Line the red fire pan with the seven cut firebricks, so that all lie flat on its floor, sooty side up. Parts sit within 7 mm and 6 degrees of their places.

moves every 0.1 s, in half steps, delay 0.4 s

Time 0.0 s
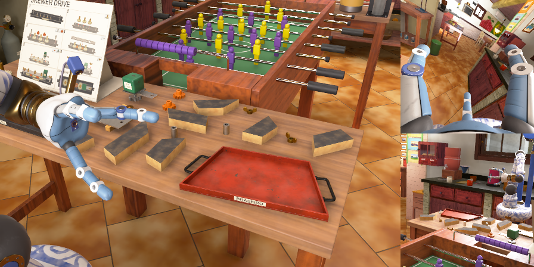C532 R468578366586507450450503414142t500418647i571541647m429541647e409526332

hold
R501500503t500506500i495497500m505497500
R504502509502498501500t500512500i490494500m510494500
R512504526506490501500t500511500i490494500m510494500
R521508547512484504500t500509499i491495499m509495499
R528510568516476504500t500506500i491495500m509495500
R532512583520472505500t500505500i490495500m510495500
R531510594521468506500t500506500i496498500m504498500
R529508598521468506500t500507500i496498500m504498500
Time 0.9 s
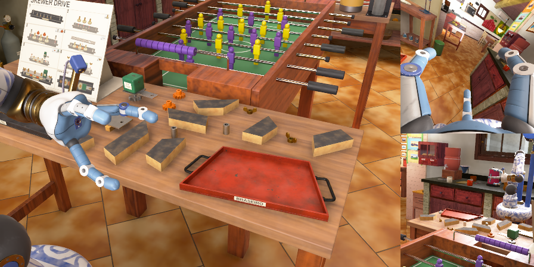C532 R470579371589510455455506411120t500431647i559534647m441534647e410525333

R527506603521466506500i500499500m500499500
R524506604521464506500t500506501i486492500m514492500
R519504604521464508500t500499500i498499500m502499500
R516502606521464508500t500501500i499500500m501500500
R511498606519464507500t500501499i504502499m496502499
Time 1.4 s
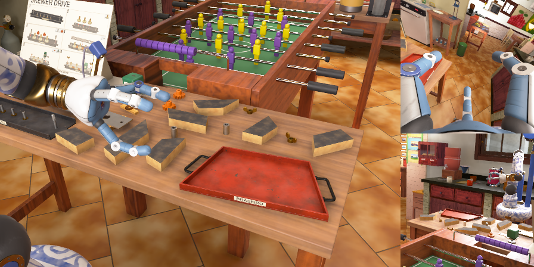C532 R479582396596521482478522405101t500441647i551529647m449529647e415525339

R509498607519464507500
R504496607518464509500
R500496607516464508500
R496494606516464508500
R493492604514462507500
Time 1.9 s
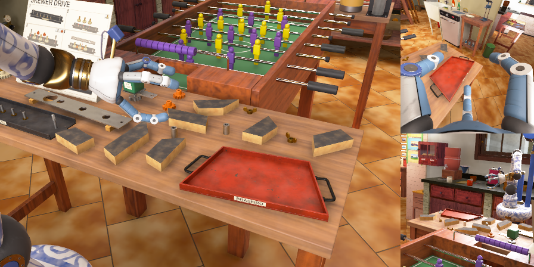C532 R483582424595527515504537407094t500444646i547527646m453527646e419524344

R489494602513462509500
R485494597512462508500
R481494596510462507500
R477494594509462509500
R475496590507460508500
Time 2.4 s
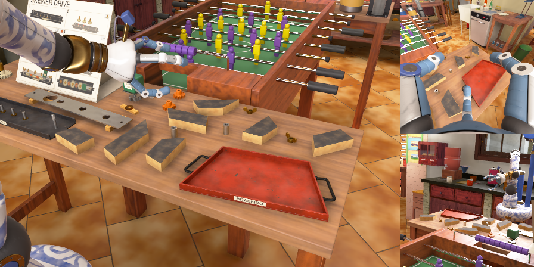C532 R481580452583530546528550418095t500444646i548528646m452528646e424525351

R472500587504460509500
R469504580501460507500
R466506577498460508500
R465512570496458507500
R463516564494458508500
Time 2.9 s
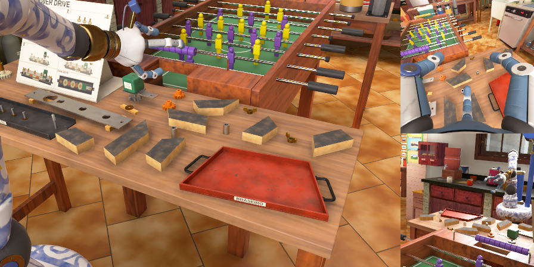C532 R475580477561532572548557434095t500444646i548528646m452528646e430527358

R462524557489458508500
R464534549483458507500
R470536537484464505500e486512540
R478526522487474504500e460508536
R484518510487480503500e461506528
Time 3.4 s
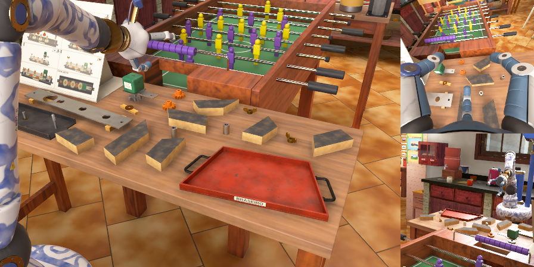C532 R465584495531539587565558451095t500444646i548528646m452528646e437530366

R487520504487482503500
R491528504486482502500
R491546500475476501500
R491564491464472500500
R502572479458472499500
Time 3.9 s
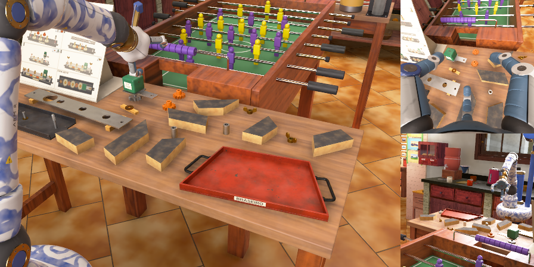C532 R459592501508551585574554460095t500444646i548528646m452528646e431532374

R513574466456476498500
R521570454453480496500
R527566446451484495500
R534560441452488494500
R543554437451492491500
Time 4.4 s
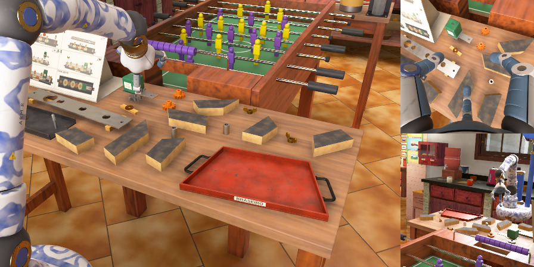C532 R458608497491575566583542463095t500444646i548528646m452528646e432537384

R548544430450496488500
R548536430452498489500
R546526436456500489500
R540518446465500489500
R526508466477502493500
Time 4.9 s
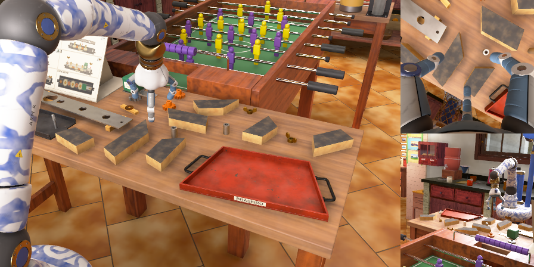C532 R467624480493596527589519458095t500444646i548528646m452528646e434545394

R513504482487502495500
hold
hold
R498504499
R496524498500498500500
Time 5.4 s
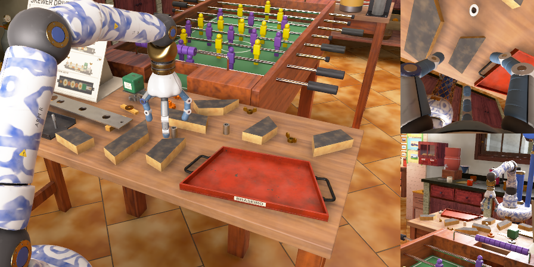C532 R476629467500600501589500455095t500444646i548528646m452528646e435550399

R496546496
R496560494
R496564494
R497554496
R499540497500498500500
